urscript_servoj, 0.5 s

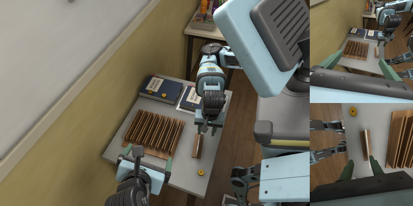R joints 96 21 -86 129 -105 97 6, 306 -40 100, 0 1 -100, 99 17 0, 46. L joints 63 59 -10 115 -64 82 -46, 437 249 333, 16 -83 -54, -98 -6 -20, 110. Torso joints 435. Base. Camera 282 510 900, 28 -60 -75, -93 -36 -6
servoj([1.6699, 0.3723, -1.5049, 2.2436, -1.8289, 1.6971, 0.1051]) # right
rq_move(147) # right
servoj([1.1046, 1.0381, -0.1759, 2.0114, -1.1176, 1.4372, -0.8054]) # left
rq_move(0) # left
set_torso([0.435])
set_base([0.000, 0.000, 0.0000])

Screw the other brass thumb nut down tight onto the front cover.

servoj([1.7499, 0.1630, -1.5825, 2.0971, -1.7890, 1.6235, -0.8875]) # right
servoj([1.1038, 1.0383, -0.1750, 2.0113, -1.1170, 1.4369, -0.8061]) # left
